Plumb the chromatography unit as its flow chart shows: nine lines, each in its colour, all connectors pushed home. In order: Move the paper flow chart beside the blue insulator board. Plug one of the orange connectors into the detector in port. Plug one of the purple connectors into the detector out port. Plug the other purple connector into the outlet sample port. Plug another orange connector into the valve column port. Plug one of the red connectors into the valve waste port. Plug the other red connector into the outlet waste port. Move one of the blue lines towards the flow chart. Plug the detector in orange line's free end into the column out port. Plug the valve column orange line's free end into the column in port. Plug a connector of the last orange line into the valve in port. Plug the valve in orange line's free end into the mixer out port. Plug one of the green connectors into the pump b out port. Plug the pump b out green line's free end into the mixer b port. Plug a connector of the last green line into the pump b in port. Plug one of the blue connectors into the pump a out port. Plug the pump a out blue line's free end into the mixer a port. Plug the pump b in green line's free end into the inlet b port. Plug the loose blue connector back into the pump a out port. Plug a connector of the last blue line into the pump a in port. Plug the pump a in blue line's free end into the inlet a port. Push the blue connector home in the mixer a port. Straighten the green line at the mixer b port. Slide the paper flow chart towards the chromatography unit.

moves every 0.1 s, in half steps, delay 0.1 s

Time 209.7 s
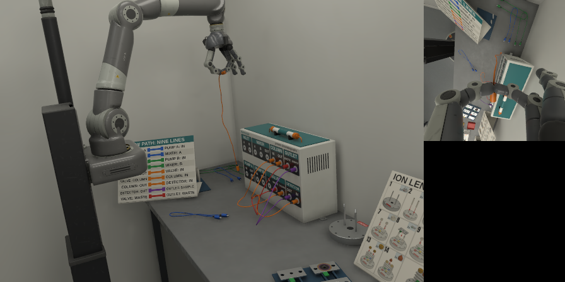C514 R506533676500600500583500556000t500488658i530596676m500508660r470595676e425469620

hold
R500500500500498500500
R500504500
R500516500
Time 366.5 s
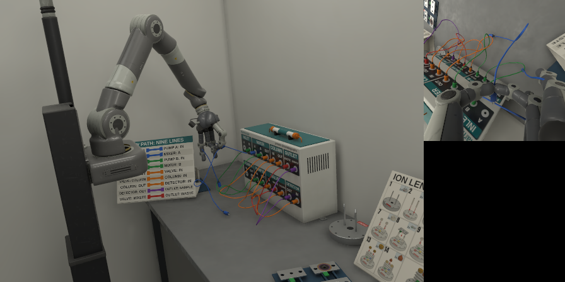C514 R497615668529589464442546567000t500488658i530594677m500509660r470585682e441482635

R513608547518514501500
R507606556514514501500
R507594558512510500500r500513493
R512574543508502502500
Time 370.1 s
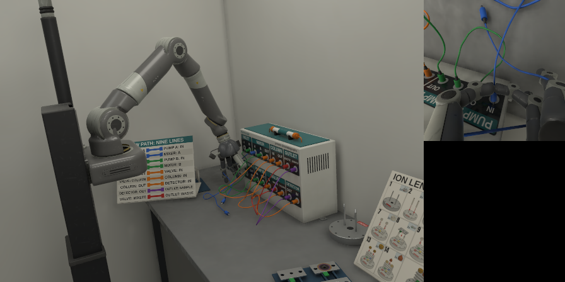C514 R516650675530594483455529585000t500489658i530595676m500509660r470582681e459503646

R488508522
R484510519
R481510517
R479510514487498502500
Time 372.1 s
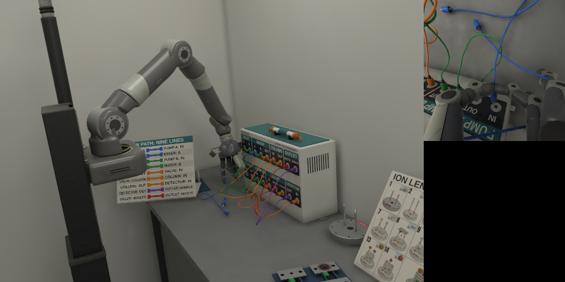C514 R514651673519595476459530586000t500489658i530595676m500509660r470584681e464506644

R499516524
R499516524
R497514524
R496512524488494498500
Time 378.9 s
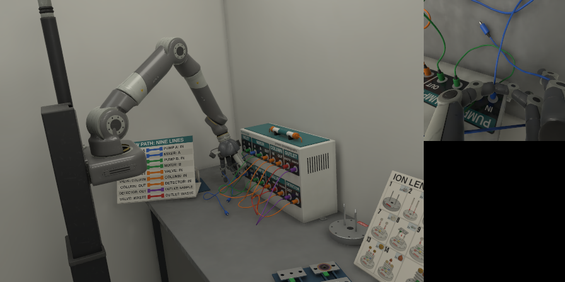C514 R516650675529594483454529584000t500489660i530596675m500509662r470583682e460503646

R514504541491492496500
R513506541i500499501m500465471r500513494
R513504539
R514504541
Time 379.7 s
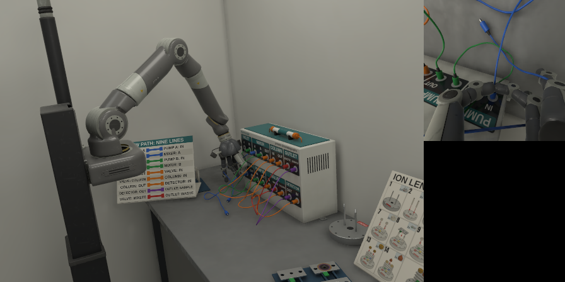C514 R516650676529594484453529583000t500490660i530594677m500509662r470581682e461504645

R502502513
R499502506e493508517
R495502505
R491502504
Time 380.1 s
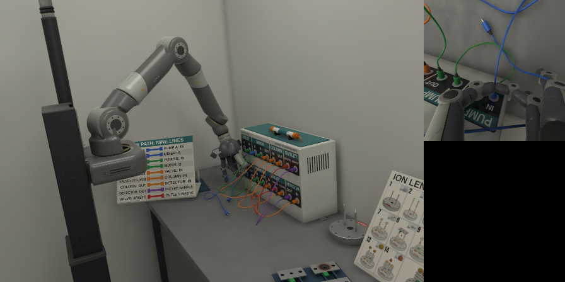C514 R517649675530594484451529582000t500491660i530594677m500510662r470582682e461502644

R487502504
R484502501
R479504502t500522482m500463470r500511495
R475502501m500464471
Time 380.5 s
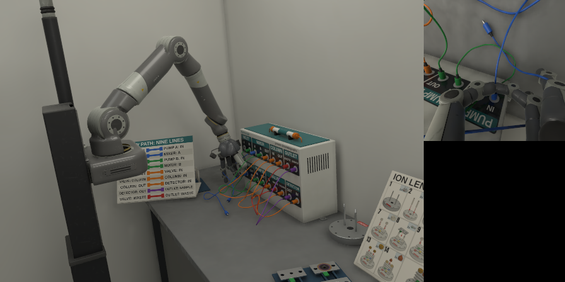C514 R516649675530594484451530582000t500492660i530594677m500509662r470584681e460502644

R472504499t500520484i500501499m500467474r500512495
R468506496t500520483i500502499m500466473
R466506496t500521483m500465472r500512495
R464506495t500521482
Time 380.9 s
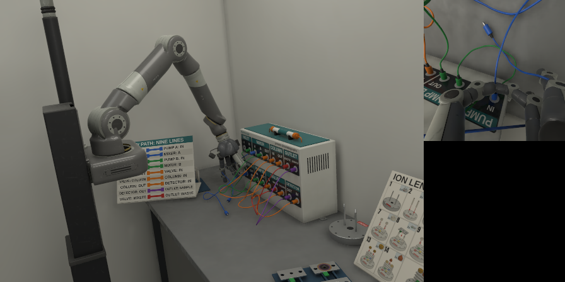C514 R515649674531594484452530582000t500492660i530595676m500509662r470586680e459501644

R463508493t500522482m500464471r500510495
R463508493t500522481m500464470
Rt500522482i500499500m500465471r500508496
Rt500520483i500500499m500467474r500508496
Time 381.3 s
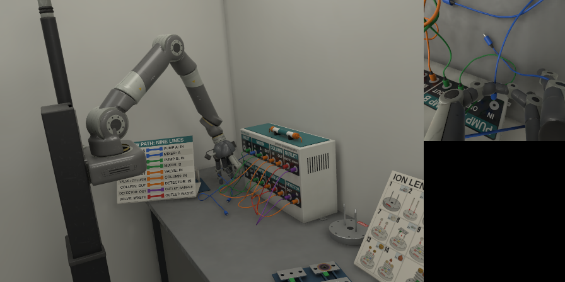C514 R510649671530594482452531582000t500491660i530596676m500509663r470588680e457500645

Rt500519485i500502499m500470477r500510495
Rt500516487i500504498m500473480r500512494
Rt500514489i500506498m500476484r500514493
Rt500513490i500507497m500479486r500516492
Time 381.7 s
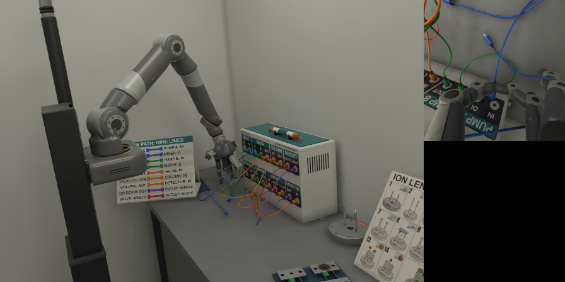C514 R511649671530594482452531582000t500491661i530598674m500509663r470589679e457500645

Rt500512491i500507496m500480487r500516492
Ri500506497r500516492
Rt500513491i500505497r500514492
Rm500479486
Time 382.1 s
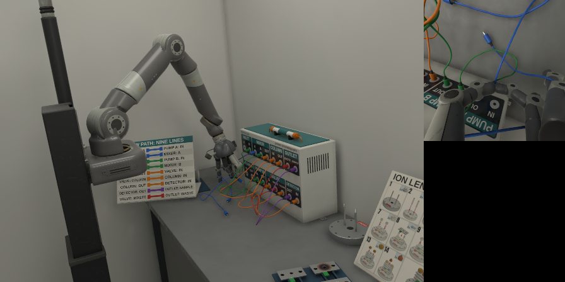C514 R511649671530594482452531582000t500491660i530606671m500508663r470597676e457500645

Rt500514490m500478485
hold
R491506515i500499500m500477484r500509495
R491504513t500515489i500497502m500476483r500507496
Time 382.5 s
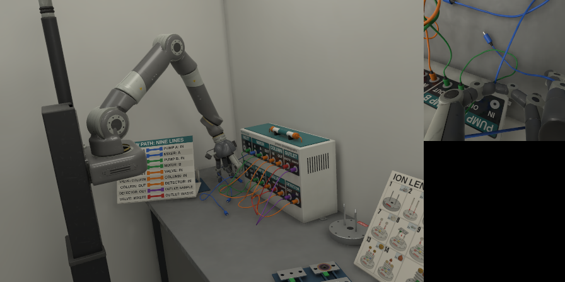C514 R511649671530594483452531582000t500491660i530608669m500508663r470598675e457500645

R494502509494498499500i500494503r500503498
R495498503t500513490i500492505m500478485r500499500
R495494495496500499500t500510493i500491504m500484490r500497501
R498488487498502500500i500492504r500497501
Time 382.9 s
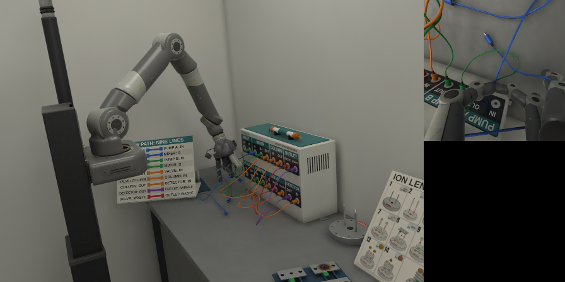C514 R511648671530594483452530583000t500491660i530602673m500508663r470596676e457499644

R501480482500502500500r500499500
R502474480502502500500
R502470478502504502500i500498501
R501466482500504502500
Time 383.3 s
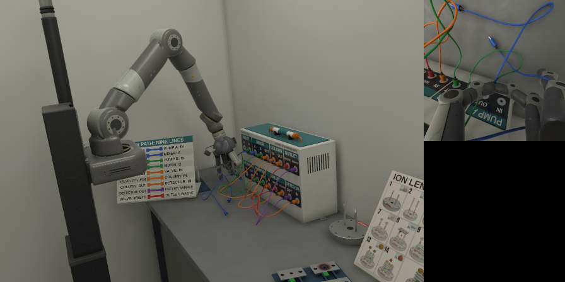C514 R511643667529594484454529584000t500491660i530596676m500508663r470594677e456495640

R501466486500504500500
R498466489
R498470491500502500500
R499478494500502502500
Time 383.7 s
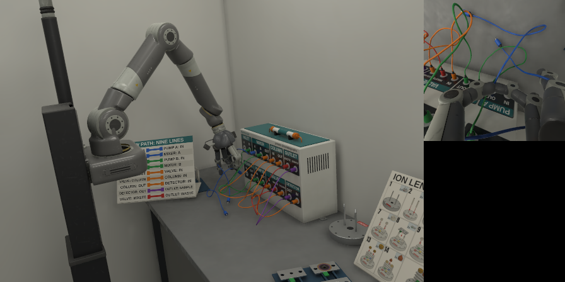C514 R511635664529594484456528585000t500491660i530596676m500508663r470594676e454489634

R501484494
R501490496502502500500
R498494498
R500498500500500500500
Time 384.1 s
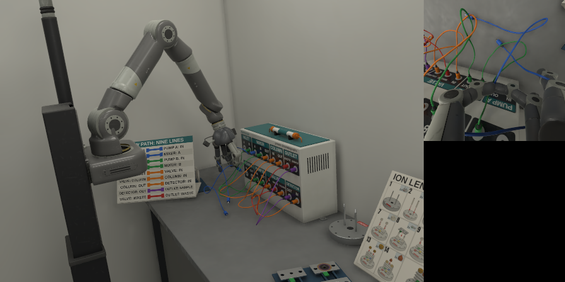C514 R511632663528595484457527586000t500491660i530596676m500508663r470594676e453487631

hold
R500500500
hold
hold
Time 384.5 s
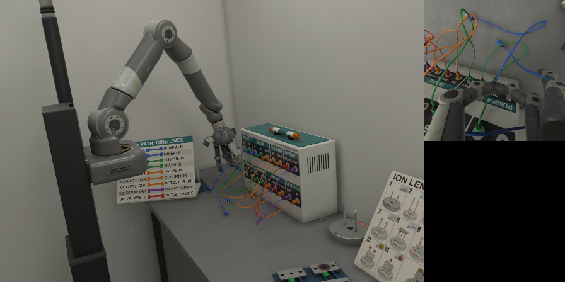C514 R511632663528595484456527586000t500491660i530596676m500508663r470594676e453486631

hold
hold
hold
hold
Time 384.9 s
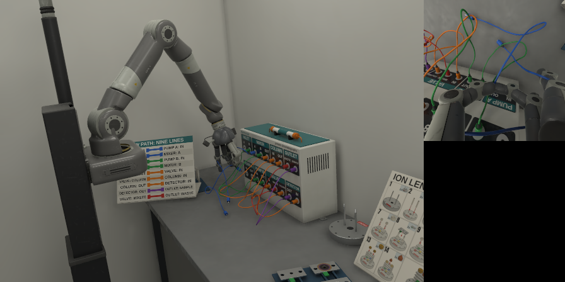C514 R511632663528595484456527586000t500491660i530596676m500508663r470594676e453486631

hold
hold
hold
hold
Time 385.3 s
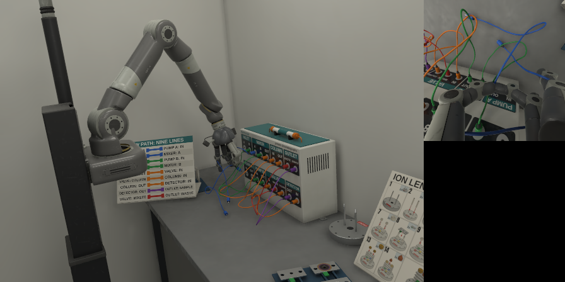C514 R511632663528595484456527586000t500491660i530596676m500508663r470594676e453486631

hold
hold
hold
hold
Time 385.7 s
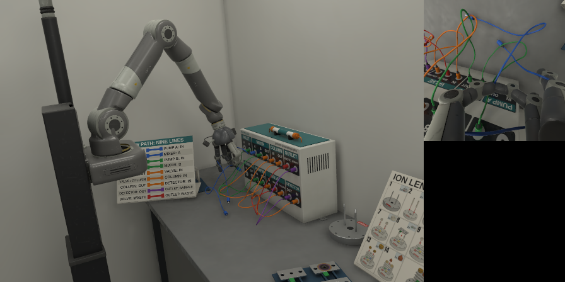C514 R511632663528595484456527586000t500491660i530596676m500508663r470594676e453486631

hold
hold
R500496500498500500500
R500490500
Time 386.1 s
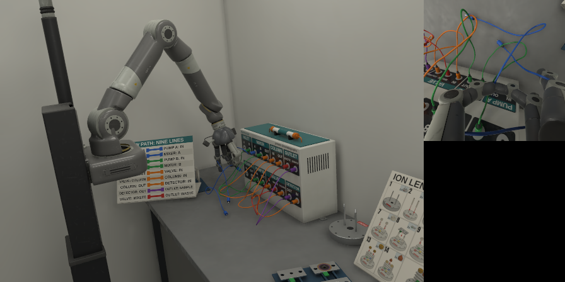C514 R510632663528595484457527586000t500491660i530596676m500508663r470594676e453486631

R498480498496500499500
R497470495492502498500
R496460497491502496500
R496454497489502496500
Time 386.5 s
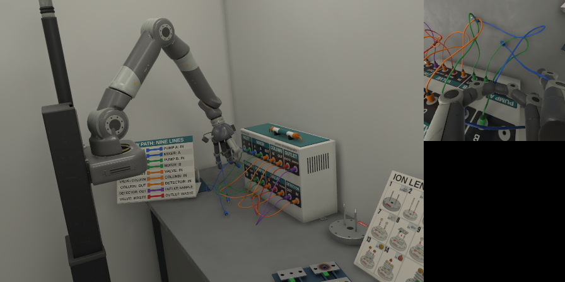C514 R510627662529594480457532585000t500491660i530596676m500508663r470594676e450485631

R497446495487502495500
R497442493487502495500
R498440491484504497500
R498442489484504497500
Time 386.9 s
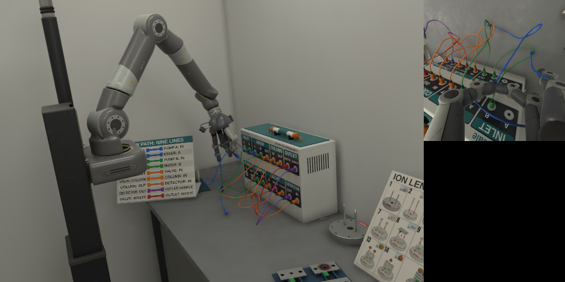C514 R509615661531590471460541582000t500491660i530596676m500508663r470594676e444481630

R503442486485504495500
R503444482484504497500
R504444478484504497500
R507446475486506497500
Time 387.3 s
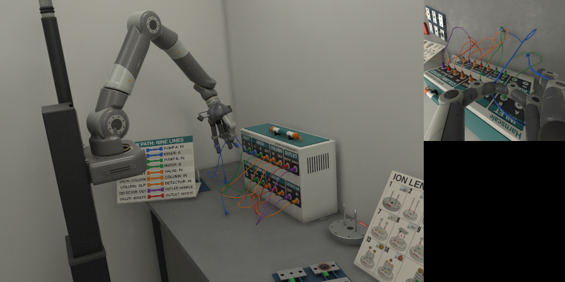C514 R510602657533585460463551578000t500491660i530596676m500508663r470594676e439477629

R508444477486506497500
R508444479486504497500
R506444481488504498500
R505442483490504498500
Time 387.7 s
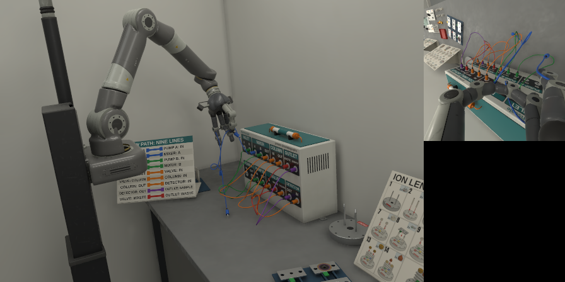C514 R511589652533581451466559574000t500491660i530596676m500508663r470594676e436475627

R505442487493502497500
R503448493494502497500
R501456496494502499500
R500464498496500499500
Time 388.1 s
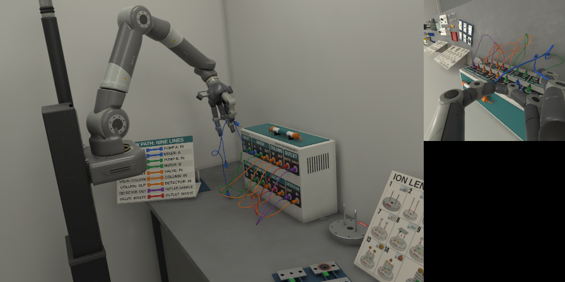C514 R512577649533577446469563571000t500491660i530596676m500508663r470594677e432473624

R500474500
R498482500
hold
hold
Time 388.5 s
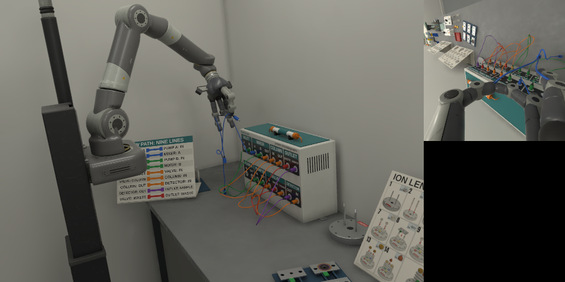C514 R512572649534576445469564570000t500491660i530595676m500508663r470593677e431472623

hold
hold
hold
hold
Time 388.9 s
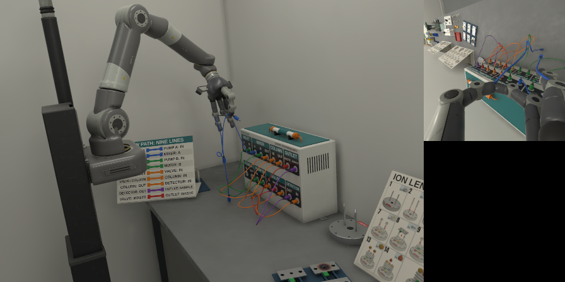C514 R512572649534576445469564570000t500491660i530595676m500508663r470594677e431472623

hold
hold
hold
hold
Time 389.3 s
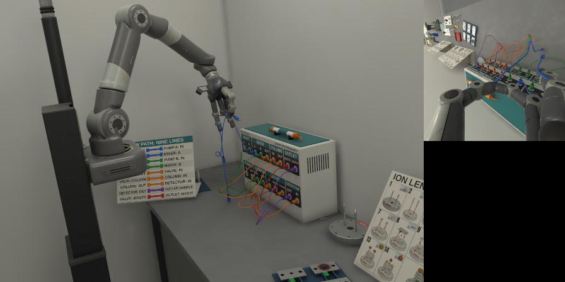C514 R512572649534576445469564570000t500491660i530595676m500508663r470594677e431472623

hold
hold
hold
hold
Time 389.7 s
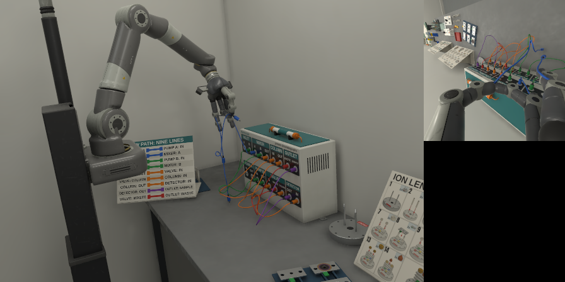C514 R512572649534576445469564570000t500491660i530595676m500508663r470594677e431472623

hold
Rm500485491
Rt500508494m500487492
Rt500507495m500488493
Rm500489494
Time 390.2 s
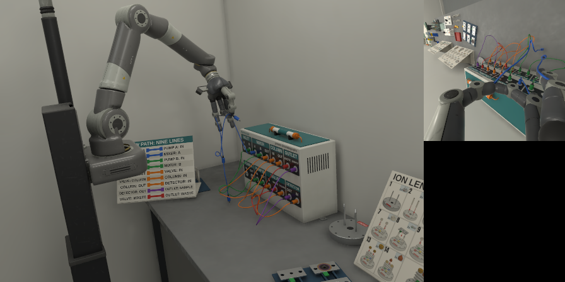C514 R512572649534576445469564570000t500491660i530595676m500508663r470594677e431472623

Rt500506496i500501500m500490495r500502499
Ri500503498m500491495r500505498
Ri500506497m500490494r500508496
R498502500502500500500t500509494m500487492
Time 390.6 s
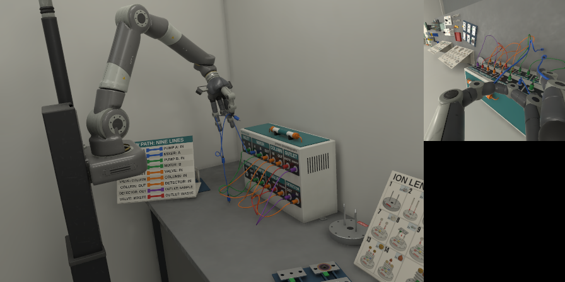C514 R512572649534576445469564570000t500490660i530596676m500508663r470595676e431472623

R492506498504502501500t500511493i500501499m500484490r500502499
R486514497507504503500i500497501r500498501
R481522494509506504500i500496502r500496502
R473530493513508505500
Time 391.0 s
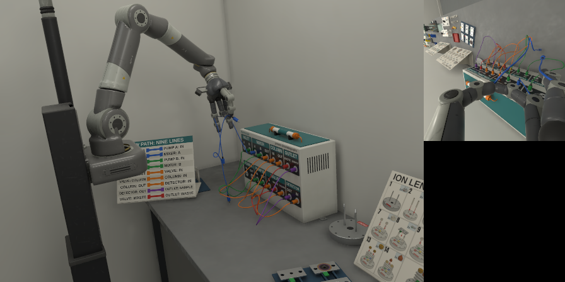C514 R511574649532578447469562572000t500491660i530599674m500508663r470599674e430471623

R465536491517510507500i500497502r500497501
R461542489521512508500r500498501
R459546488521512508500
R459548488521512506500
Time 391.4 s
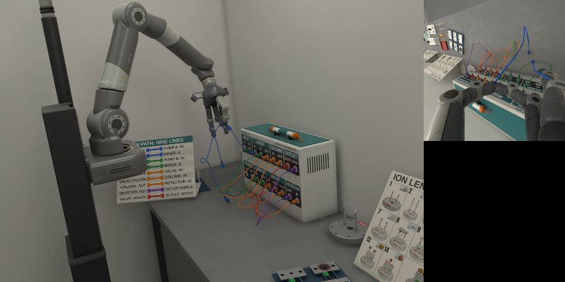C514 R504583647525585454473551581000t500491660i530596676m500508663r470595676e429470619

R458548486521514506500i500499500
R460548484521514506500
R463548483523512506500
R463548481523512506500
